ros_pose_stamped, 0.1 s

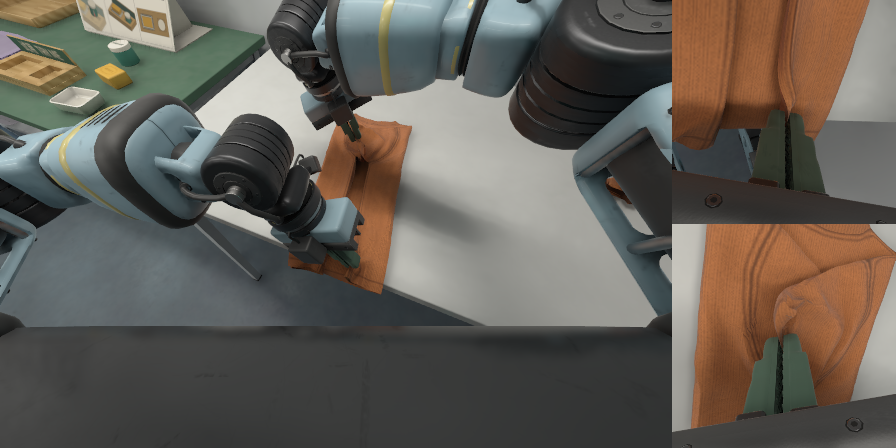R 620 -38 850, 17 -40 -90, 18 -89 43, 2. L 346 -23 829, -15 -50 -85, -24 -82 52, 2. Base. Head 0 60. Camera 217 0 1169, 50 0 -87, 0 -100 0
right_pose: {position: {x: 0.6195, y: -0.0379, z: 0.8500}, orientation: {x: 0.969, y: 0.108, z: 0.065, w: 0.214}}
right_gripper: {position: 0.0022}
left_pose: {position: {x: 0.3457, y: -0.0227, z: 0.8294}, orientation: {x: 0.953, y: -0.135, z: -0.039, w: 0.269}}
left_gripper: {position: 0.0021}
base: {forward: 0.0000, left: 0.0000, turn_left: 0.000}
head: {pan: 0.000, tilt: 1.052}

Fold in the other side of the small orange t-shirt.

right_pose: {position: {x: 0.6196, y: -0.0362, z: 0.8496}, orientation: {x: 0.969, y: 0.110, z: 0.064, w: 0.214}}
right_gripper: {position: 0.0011}
left_pose: {position: {x: 0.3458, y: -0.0223, z: 0.8294}, orientation: {x: 0.953, y: -0.135, z: -0.039, w: 0.270}}
left_gripper: {position: 0.0006}
